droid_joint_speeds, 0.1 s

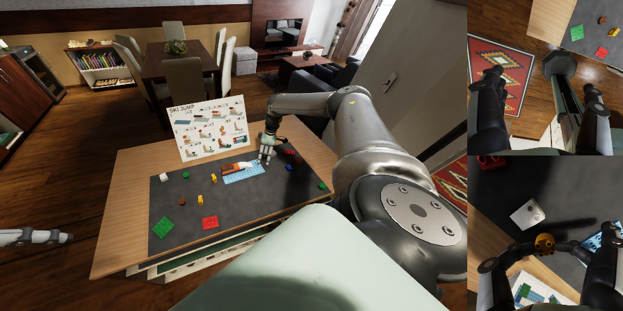R joints 90 59 -118 68 -63 11 -29, 541 -532 36, 1 1 -100, -65 76 0, 26, tips 0 -23 128, 23 91 138, 0 21 130, -23 93 137. L joints -10 134 41 137 -66 45 -102, 351 250 384, 0 -1 -100, 0 -100 1, 126, tips 0 76 145, 23 -74 147, 0 -74 147, -23 -74 147. Torso joints 785. Base. Head -33 48. Camera 121 -44 690, 56 -36 -74, -54 -84 0

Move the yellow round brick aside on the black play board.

[0.28, 0.39, 0.03, 0.36, -0.26, -0.12, -0.11, 0.91, 0.000, 0.000, 0.000, 0.000, -0.023, 0.015, 0.000, 0.000, 0.000, 0.000, 0.000, 0.000, 0.00, 0.00, 0.00, 0.00, 0.00, 0.00, 0.00, 0.00, 0.000, 0.000, 0.000, 0.000, 0.000, 0.000, 0.000, 0.000, 0.000, 0.000, 0.000, 0.000, 0.000, 0.000, 0.000, 0.00, 0.00, 0.00]
